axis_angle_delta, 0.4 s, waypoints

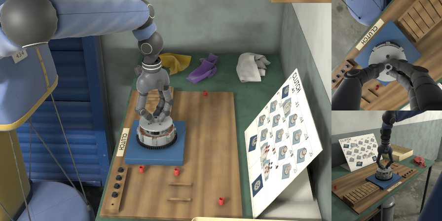R 653 -102 932, 0 0 -100, 61 79 0, 9, tips 0 -16 175, 15 16 177, -15 16 177. Base. Camera 1049 -1318 1805, -23 80 -56, 96 26 -3

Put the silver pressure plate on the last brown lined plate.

position: 0.1 0.0 -0.3; rotation: -0.06 -0.15 0.99 0.8; gripper: 0.0; thumb: 0.0 1.0 -0.4; index: 0.0 -0.9 -0.3; middle: 0.0 -0.8 -0.3
base: 0.0 0.0 0.0
